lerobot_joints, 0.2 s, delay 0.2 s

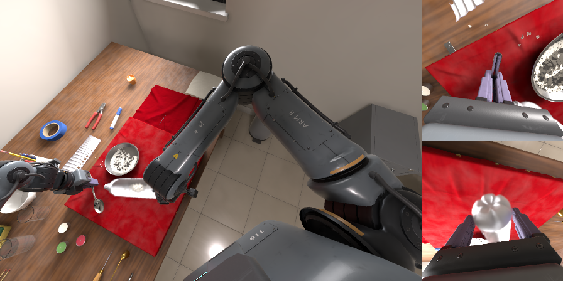R joints 96 0 -108 115 -58 -20 143, 325 121 841, 20 32 -93, -85 53 0, 79. L joints 87 55 -102 85 -75 -1 -60, 513 395 798, 1 0 -100, 0 -100 0, 10. Torso joints 334. Base. Camera 208 -28 1442, 31 -18 -93, -51 -86 0
{"right_j1.pos": 95.9, "right_j2.pos": 0.0, "right_j3.pos": -107.9, "right_j4.pos": 115.3, "right_j5.pos": -58.3, "right_j6.pos": -20.1, "right_j7.pos": 143.5, "right_grip.pos": 84, "left_j1.pos": 86.8, "left_j2.pos": 54.8, "left_j3.pos": -102.2, "left_j4.pos": 84.7, "left_j5.pos": -74.8, "left_j6.pos": -0.9, "left_j7.pos": -59.8, "left_grip.pos": 10, "t1.pos": 334.4, "forward.pos": 0.0, "left.pos": 0.0, "turn_left.pos": 0.0}

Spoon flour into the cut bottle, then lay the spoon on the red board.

{"right_j1.pos": 95.9, "right_j2.pos": 0.1, "right_j3.pos": -107.9, "right_j4.pos": 115.3, "right_j5.pos": -58.3, "right_j6.pos": -20.1, "right_j7.pos": 143.4, "right_grip.pos": 83, "left_j1.pos": 85.6, "left_j2.pos": 54.4, "left_j3.pos": -102.5, "left_j4.pos": 83.9, "left_j5.pos": -73.6, "left_j6.pos": -1.5, "left_j7.pos": -60.2, "left_grip.pos": 0, "t1.pos": 334.2, "forward.pos": 0.0, "left.pos": 0.0, "turn_left.pos": 0.0}
